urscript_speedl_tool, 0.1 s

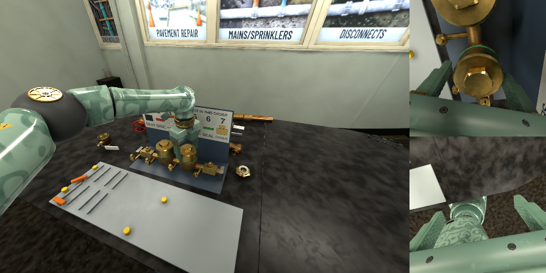R 304 92 94, 1 100 0, 94 0 -35, 110. L -69 383 431, -1 100 0, 64 1 77, 80. Base. Head 6 36. Camera 500, 0 59 81, 100 0 0

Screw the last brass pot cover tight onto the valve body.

speedl(in_tool([0.000, 0.000, 0.000, 0.00, 0.00, 0.00]), a=5) # right
rq_move(0) # right
speedl(in_tool([0.003, 0.005, -0.003, 0.00, 0.00, 0.82]), a=5) # left
rq_move(115) # left
set_base([0.000, 0.000, 0.00])
set_head([0.00, 0.00])
